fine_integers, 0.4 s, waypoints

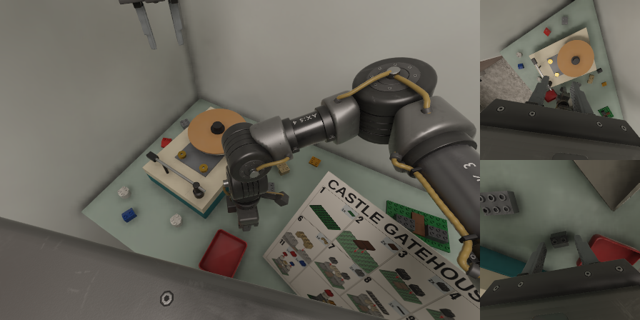R 339 54 30, 0 0 -100, -94 -35 0, 55. L 520 261 404, 0 0 -100, 52 -85 0, 42. Base. Camera 120 16 626, 56 13 -82, 23 -97 0
33910,5429,3035,25813,-17870,-21,5534,52026,26052,40403,30216,8524,-39,4232,0,0,0

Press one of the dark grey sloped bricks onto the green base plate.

33925,5503,2016,25813,-17878,-21,5533,52025,26061,40403,30216,8524,-40,4232,1,0,6
